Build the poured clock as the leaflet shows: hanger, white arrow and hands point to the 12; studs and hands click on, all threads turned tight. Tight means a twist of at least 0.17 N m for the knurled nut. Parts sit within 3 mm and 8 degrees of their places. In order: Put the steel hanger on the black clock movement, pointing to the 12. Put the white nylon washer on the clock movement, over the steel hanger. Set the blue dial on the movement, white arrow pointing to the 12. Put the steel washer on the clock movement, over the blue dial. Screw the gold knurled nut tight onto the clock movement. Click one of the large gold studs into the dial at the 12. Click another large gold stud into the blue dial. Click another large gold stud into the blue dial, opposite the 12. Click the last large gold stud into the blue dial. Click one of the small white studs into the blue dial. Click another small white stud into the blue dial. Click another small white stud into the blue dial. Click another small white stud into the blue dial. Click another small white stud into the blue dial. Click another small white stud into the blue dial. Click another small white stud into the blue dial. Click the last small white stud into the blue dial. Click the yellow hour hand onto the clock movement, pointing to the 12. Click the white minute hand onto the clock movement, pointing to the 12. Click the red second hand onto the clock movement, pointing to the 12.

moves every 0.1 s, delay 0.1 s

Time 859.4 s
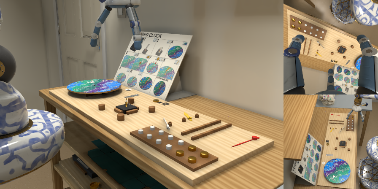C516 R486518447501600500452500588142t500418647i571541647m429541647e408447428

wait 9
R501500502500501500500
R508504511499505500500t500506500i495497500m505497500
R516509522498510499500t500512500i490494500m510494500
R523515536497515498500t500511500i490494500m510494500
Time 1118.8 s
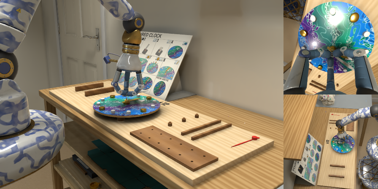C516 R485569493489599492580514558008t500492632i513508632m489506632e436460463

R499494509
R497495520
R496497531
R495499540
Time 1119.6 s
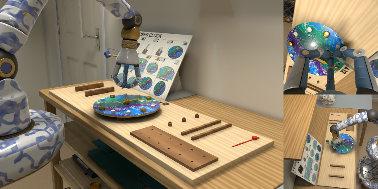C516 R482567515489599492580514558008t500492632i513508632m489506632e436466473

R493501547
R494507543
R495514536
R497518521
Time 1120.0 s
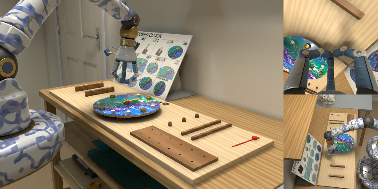C516 R480568535488599492580514558008t500492632i513508633m489506632e438476484

R499518507
R500511500
R500504499
hold
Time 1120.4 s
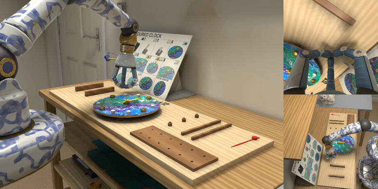C516 R479575540488599492580514558008t500492632i513508633m489506632e439481488

hold
R499506500
R498513500
R498518500
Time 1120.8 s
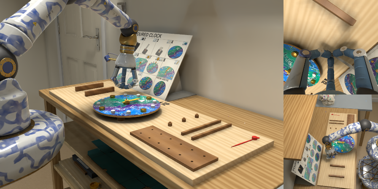C516 R479576540489599492580514558008t500492632i513508633m489506632e439481488

R499518500t500507495i486492489m516496489
R499513500
R500506500
R500502500
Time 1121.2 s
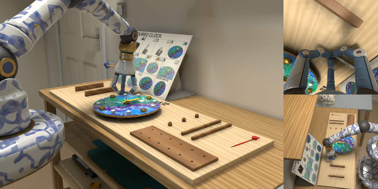C516 R479583541488599492580514558008t500492632i513508633m489507632e440484490

hold
hold
Rt500503498i492496495m508498495
Rt500501500i499500500m501500500
R500500500499500500500t500499500i501500500m499500500
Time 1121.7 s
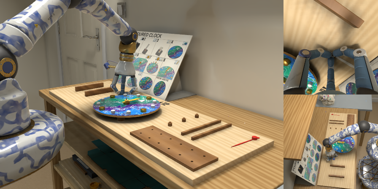C516 R479583541489599492580514558008t500492631i513508633m489507633e440484490

Rt500498500i502501500m498501500
Rt500497500i502501500m498501500
Rt500496500i503502500m497502500
Rt500491501i507504500m495503500
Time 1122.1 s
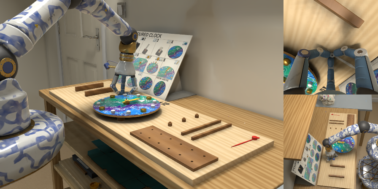C516 R479583541489599492580514558012t500490631i515508633m487508633e440485490

Rt500492501i507504500
Rt500494501i506504500
hold
R500498499
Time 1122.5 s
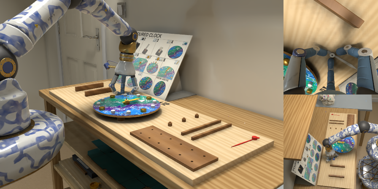C516 R479583541489599492580514558026t500481633i521512632m483510633e440485490

R500493499i501501501
R500483500i498499501
R500473501i496498500
R500469500501500499500i495497500
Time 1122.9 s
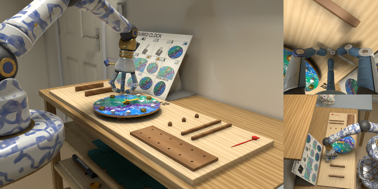C516 R479578541489599492580514558027t500480633i522513633m483510633e439483489

R501472500502499497500e490486493
R500481500
R500491500501500499500
hold
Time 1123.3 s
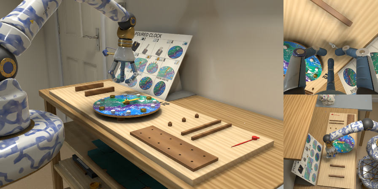C516 R479568541492599494580511559024t500480633i518510633m483510633e436478486

R500500500
hold
hold
R501512501499504500500
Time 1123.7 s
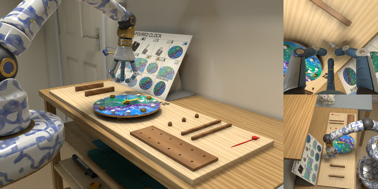C516 R479568541492599494580510559024t500480633i517510633m483510633e436477486

R501524502499507500500
R501532502500506500500
R501532501
R501524500
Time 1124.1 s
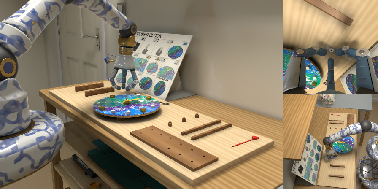C516 R479578541491599494584511553024t500480633i517510633m483510633e437481489

R501515500
hold
R500503499
hold
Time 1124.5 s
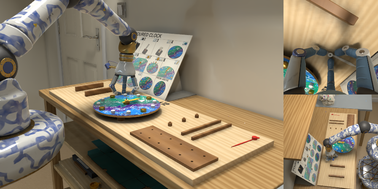C516 R479583542491599495584510553023t500480633i517510632m483510632e438484490

hold
Rt500501500i499500501m500500501
Rt500504500i496498501m503498501
hold
Rt500504500i496498501m503498501
Rt500504501i496498501m504498501
